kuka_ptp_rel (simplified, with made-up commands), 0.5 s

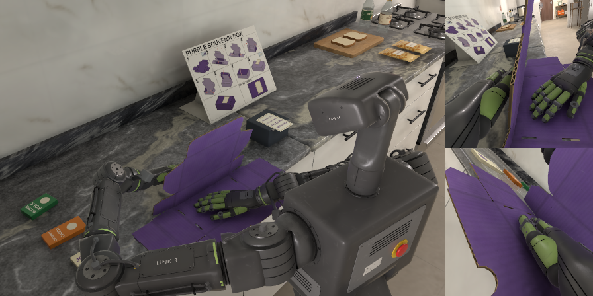R joints 49 28 -78 123 18 -56 44, 382 81 863, 22 28 -93, 58 73 36, 30, tips 55 104 74, 27 144 96, 4 154 101, -18 145 97, -40 123 85. L joints 70 63 -67 92 130 -66 -32, 452 206 980, -28 -42 -86, -54 82 -22, 29, tips 55 -104 74, 27 -143 97, 4 -153 102, -18 -145 97, -39 -123 85. Torso joints 388. Base. Camera -355 589 1759, 68 -46 -57, -55 -83 0

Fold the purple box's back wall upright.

R: PTP_REL {A1 0.09, A2 -0.02, A3 0.04, A4 0.05, A5 0.11, A6 -0.10, A7 0.00}
R: GRIP(14.9)
R: SET_index({index_x -0.5, index_y -1.4, index_z 1.0})
R: SET_middle({middle_x 0.3, middle_y -1.1, middle_z 1.5})
L: PTP_REL {A1 3.44, A2 0.71, A3 -7.16, A4 4.83, A5 -2.75, A6 -2.33, A7 14.74}
L: GRIP(29.9)
